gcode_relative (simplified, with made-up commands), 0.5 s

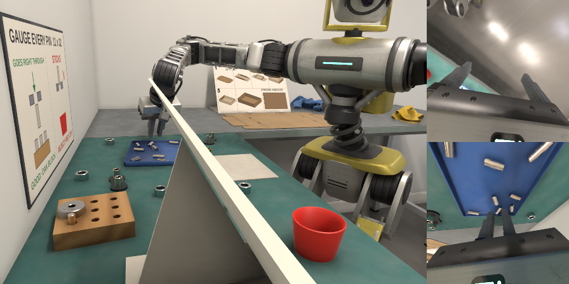R 365 -424 864, -14 -47 -87, 96 -28 0, 18. L 303 463 960, 0 0 -100, 0 100 0, 110. Base. Camera 882 324 1096, -69 -67 -28, -70 71 3

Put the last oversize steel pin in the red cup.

T1 G91 G1 X-0.8 Y0.5 Z-11.8 A-0.1 B-0.1 C0.0 S17.6
